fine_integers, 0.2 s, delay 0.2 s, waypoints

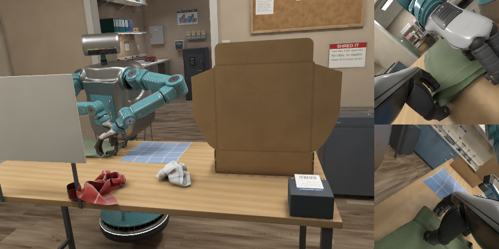R 271 241 16, 2 -5 -100, -34 94 -5, 50, tips 15 14 124, 21 79 125, 4 79 125. L 384 292 18, 5 -9 -100, -47 88 -10, 50, tips 15 -14 124, 21 -79 125, 4 -79 125. Base. Camera 1323 1465 536, -78 -57 -27, -57 82 -7
27094,24106,1613,-5357,30853,-820,4993,1460,1390,12416,2096,7890,12528,407,7876,12498,38437,29226,1771,-7580,30217,-1482,5025,1508,-1388,12422,2130,-7925,12510,406,-7901,12537,0,0,0

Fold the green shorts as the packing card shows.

27398,23481,1208,-5346,30768,-1225,0,1846,5363,11297,2002,5130,11908,410,6278,12196,38665,28682,1374,-7566,30157,-1809,0,1843,-5435,11290,2037,-5203,11927,407,-6228,12186,0,-22,-1
